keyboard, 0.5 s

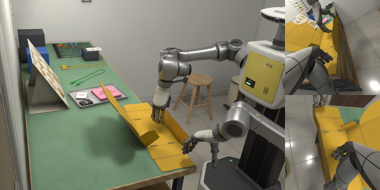R 154 643 1118, 21 88 44, -41 48 -78, 81, tips 11 4 134, 25 101 136, 7 101 135, -11 101 131. L 277 658 824, 2 100 -4, 70 -4 -71, 104, tips 9 10 133, 25 -112 135, 7 -113 135, -12 -114 131. Base. Camera 1510, 3 44 90, 100 -7 0

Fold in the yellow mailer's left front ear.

R> a15 f38 s3 k14 e4 j7 z2 thumb 0 -1 1 L> d52 f7 w72 q2
